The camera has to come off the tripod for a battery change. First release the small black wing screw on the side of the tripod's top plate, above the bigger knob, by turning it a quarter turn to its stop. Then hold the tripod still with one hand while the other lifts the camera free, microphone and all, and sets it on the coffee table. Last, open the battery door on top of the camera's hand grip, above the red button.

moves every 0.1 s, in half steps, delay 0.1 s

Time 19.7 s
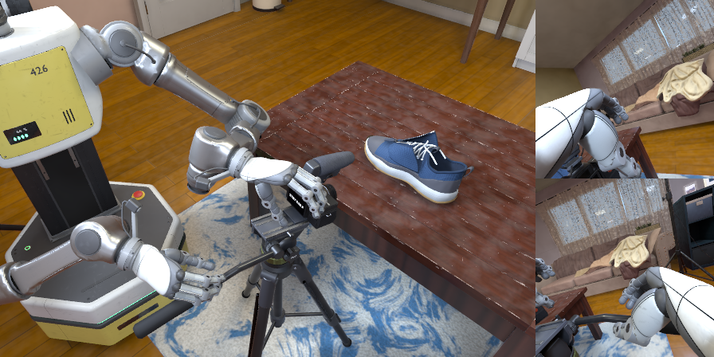C543 R466672369579555528545480413037t515526634i525579635m507579634r489575632e338690371 L509655391551575457425563520073t511498635i525410635m506407635r489408631e481674495

R449494564514498508500t499494500i500504500 L451480563455486510500t501494500e444558528
R443526582520496511500i500499500 L465496562458470515500t501491500e434564494
R456558584523496512500 L477508560462460518500t500493501i500504500m500503500e430564471
R486586575526496513500e470530540 L482512557463456519500t502468497i499519498m500510498e431560457
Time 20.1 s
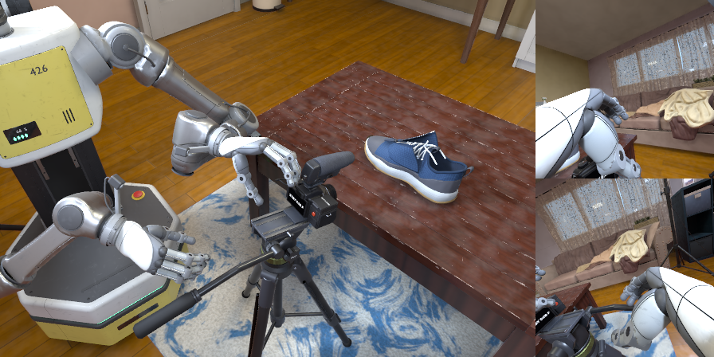C543 R456669382576556534547490412052t513517634i525586635m507585635r489585632e334692373 L498648403550561438421561496071t511496634i525408635m506408635r489407631e471683503

R517608562526496513500e483516519 L484512556464456518500t500499500i500499500m500499500e417564444
R539616547523496512500e498510517 L485510553464456518500t499504499e386572428
R550618538521496513500e508512530 L486512555465456520500t499508500i501493501m500498501r500504500e363570416
R555618535521496513500e518514538 L487514556465456523500t500503500i500497500m500499500r500501500e380550422
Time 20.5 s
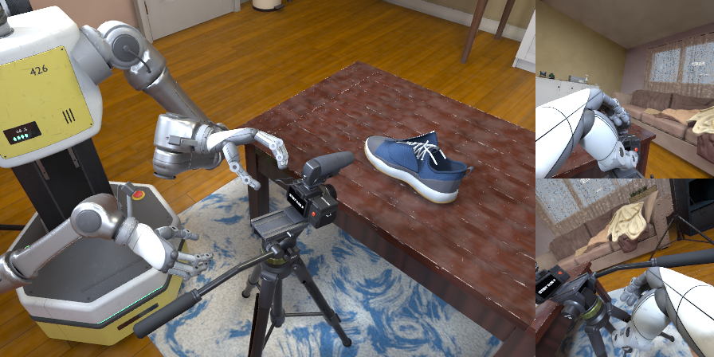C543 R457688395570555545549509413052t513517634i525584635m507585635r489585632e332697380 L494648414561552440421544458060t512486634i525411635m506410635r489407631e453697495

R554620533520498511500e523512540 L497522555464464526500t500502500m500499500r500499500
R554620533522498510500e526508540 L520532551464478533500r500498500
R555616535520498511500e533506541 L544540544467494535500
R557608538517498509500e541502543 L561546529475512533500
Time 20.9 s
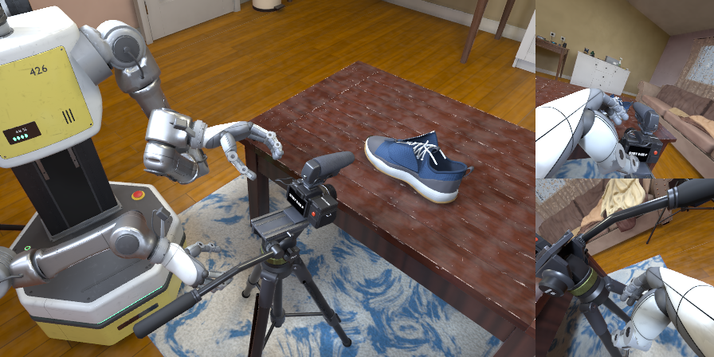C543 R468712403565552555550526417052t513517634i525584635m507585635r489585632e338699388 L494651426565548442428515432064t512489634i525409635m506409635r489408631e435704486

R554592540511500507500e545496534 L563546517481524527500
R550568542507500505500e545488518 L554538510485524522500
R540546537e538486506 L541528506488518516500
R529528525e526488501 L528520504494512510500
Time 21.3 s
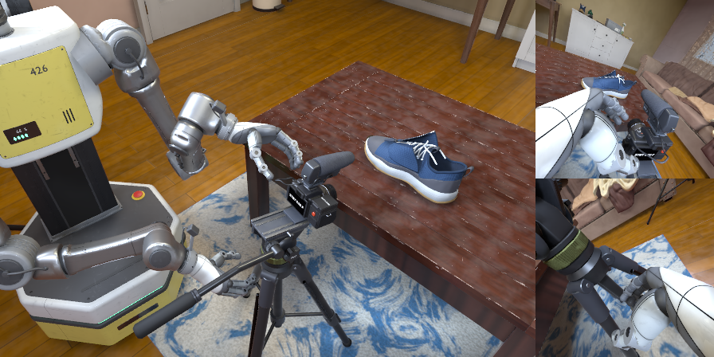C543 R479730412562550561549536421052t513517634i525584635m507585635r489585632e348697395 L505659430547550427419490442065t512490634i525409635m506408635r489408631e434705493

R518516515e512494500 L515514503499506505500
L507508500499502503500
hold
hold
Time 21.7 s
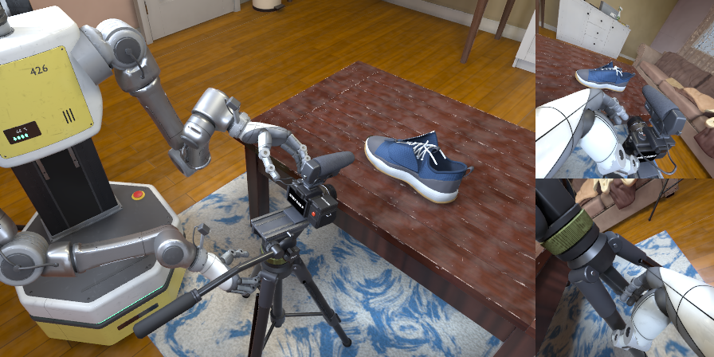C543 R482734416562550561549537421052t513517634i525584635m507585635r489585632e353695395 L508661431540549423417484447065t512490634i525409635m506408635r489408631e435705496

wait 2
R503504501 L503506498
hold
L503506498
hold
